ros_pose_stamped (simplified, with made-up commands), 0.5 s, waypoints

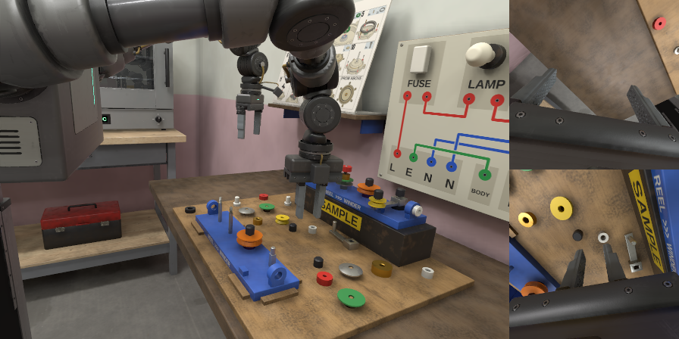R 570 -138 65, -1 1 -100, 100 -9 -1, 29. L 546 261 175, 0 0 -100, -64 -77 0, 110. Camera 271 -692 316, 29 92 -26, 96 -29 5
right_pose: {position: {x: 0.5704, y: -0.1378, z: 0.0647}, orientation: {x: -0.737, y: -0.676, z: 0.000, w: 0.004}}
right_gripper: {position: 0.0288}
left_pose: {position: {x: 0.5463, y: 0.2609, z: 0.1748}, orientation: {x: 0.940, y: -0.342, z: 0.000, w: 0.001}}
left_gripper: {position: 0.1100}

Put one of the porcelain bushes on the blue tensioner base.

right_pose: {position: {x: 0.5886, y: -0.1308, z: 0.0464}, orientation: {x: -0.737, y: -0.676, z: -0.003, w: 0.001}}
left_pose: {position: {x: 0.5462, y: 0.2608, z: 0.1747}, orientation: {x: 0.940, y: -0.342, z: -0.001, w: 0.002}}
